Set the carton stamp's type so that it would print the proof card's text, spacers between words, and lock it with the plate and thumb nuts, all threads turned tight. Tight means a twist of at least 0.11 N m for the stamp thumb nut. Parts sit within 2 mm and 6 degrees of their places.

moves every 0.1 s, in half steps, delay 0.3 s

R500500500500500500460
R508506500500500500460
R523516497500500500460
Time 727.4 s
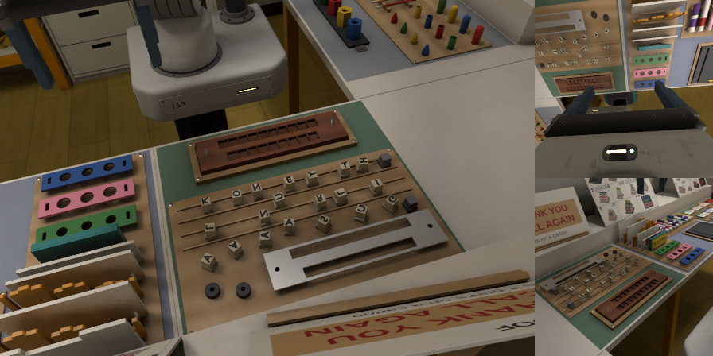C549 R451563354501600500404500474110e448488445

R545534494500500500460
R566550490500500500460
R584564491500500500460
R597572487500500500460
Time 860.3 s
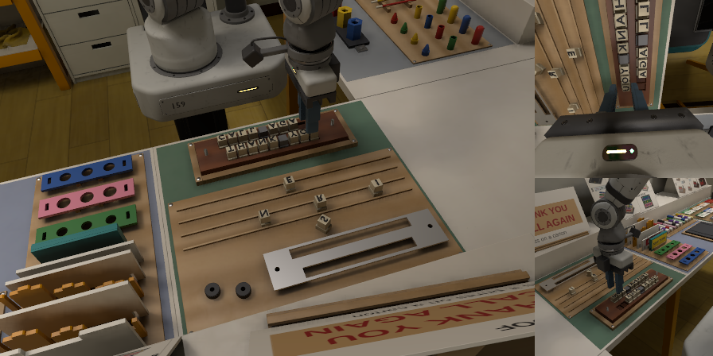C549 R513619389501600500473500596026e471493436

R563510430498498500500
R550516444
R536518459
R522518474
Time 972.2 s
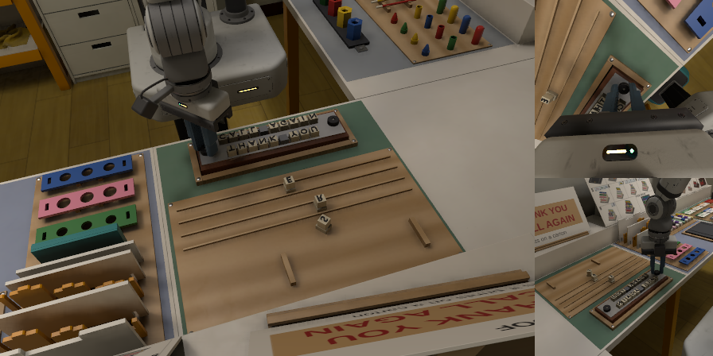C549 R466625385500600499416501555019e454490436

hold
hold
hold
R500500502500502498510
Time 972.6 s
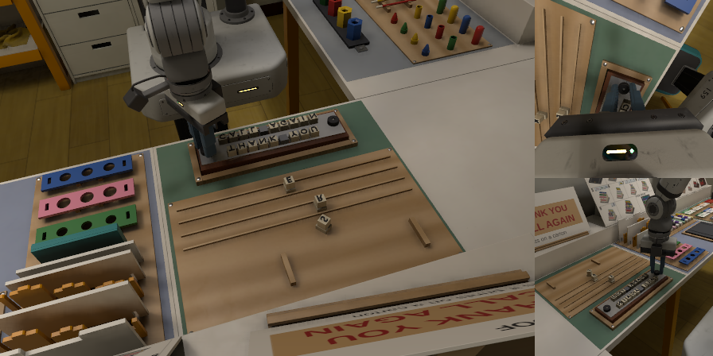C549 R466625385500600499436501577019e454490436

R500500502500502498509
hold
hold
hold
hold
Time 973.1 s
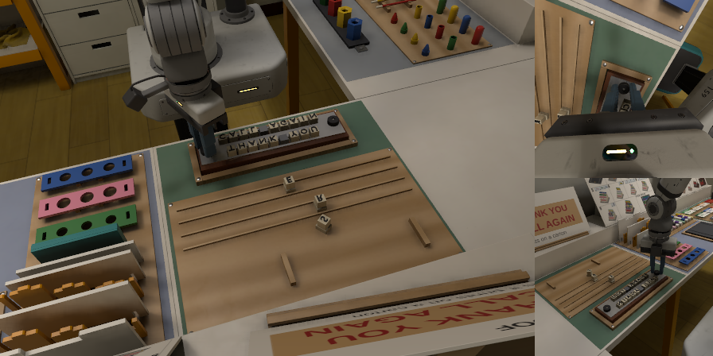C549 R466625385501600499437501577020e454490436

R500490498
R500474498
R500468500
R500476502
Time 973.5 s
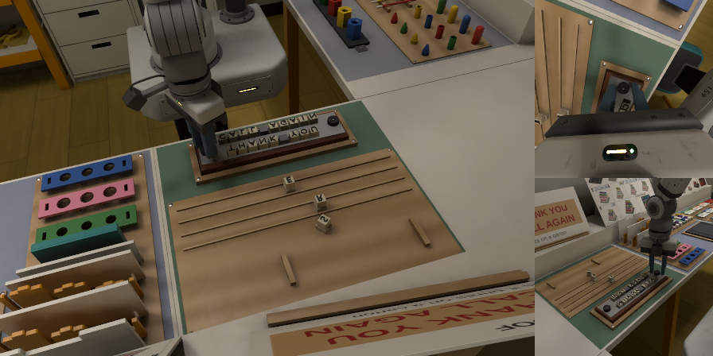C549 R466625385501600500437501578028e454490436

R500490500
hold
hold
hold
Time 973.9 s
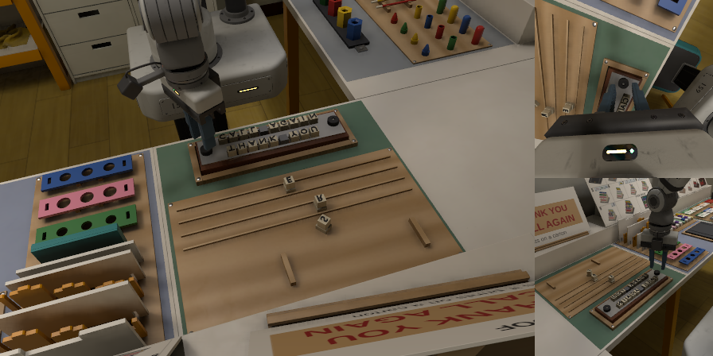C549 R466620385501600499437501577028e452489441

R508492500500490500540
R518484500500478500540
R535476500500462502540
R547468501500448500540
R557460501500436500540
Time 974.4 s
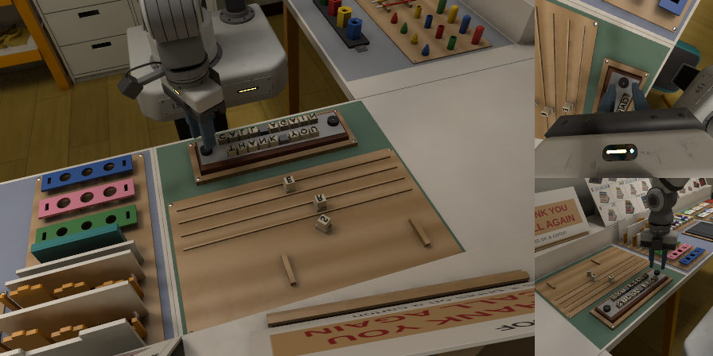C549 R467619385501600500435501576028e452489442

R561454502500430500540
R565454503502426500535
R566456501502426500500
R558460499500434500500
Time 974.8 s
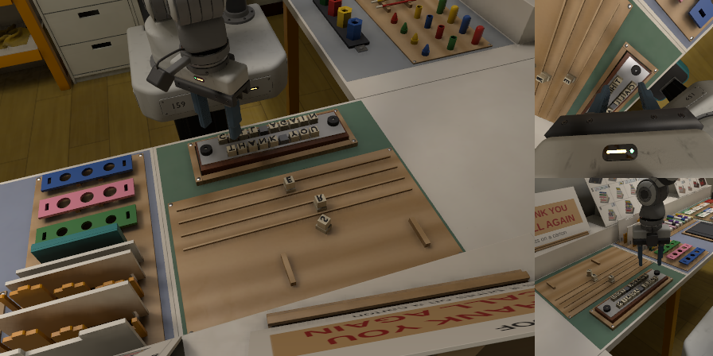C549 R476613385500600499412501547055e453488446

R549464501500444498500
R537474500500460498500
R525484500500474500500
R512492501500486500500
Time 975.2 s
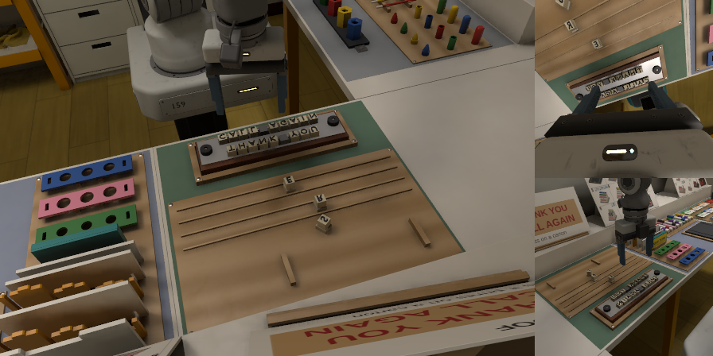C549 R490602385500600499400500491090e455488449

hold
hold
hold
hold
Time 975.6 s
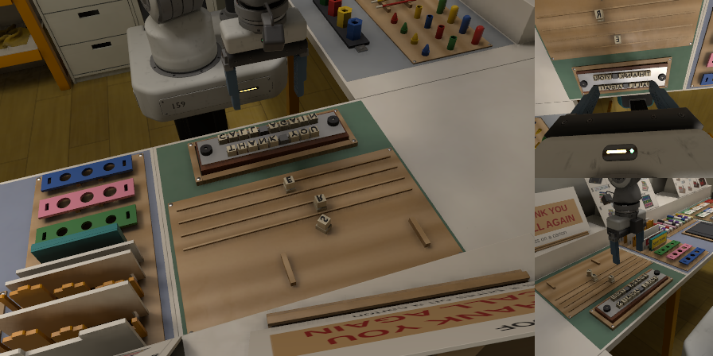C549 R495599385500600500403500474090e455488450

hold
hold
hold
hold
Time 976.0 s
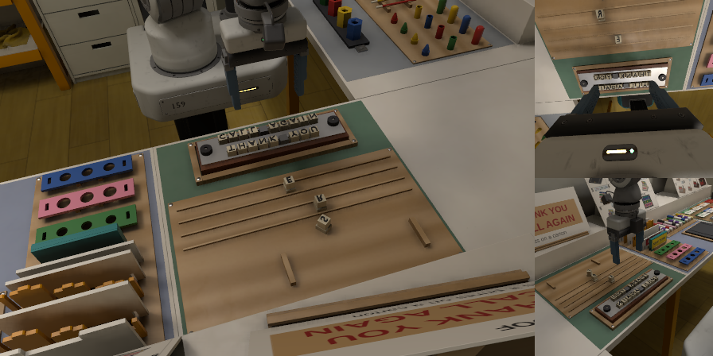C549 R495599385500600500403500474090e455488450

hold
hold
hold
hold
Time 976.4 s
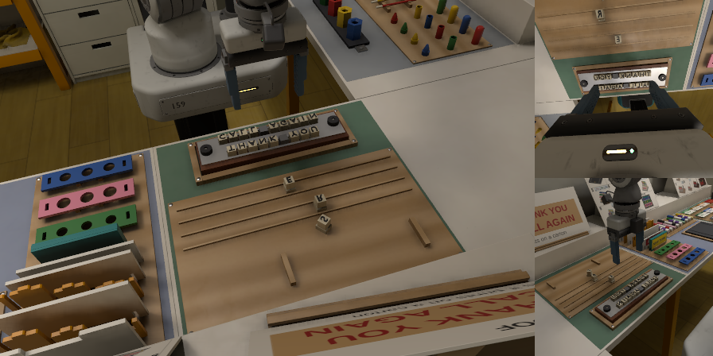C549 R495599385500600500403500474090e455488450

done
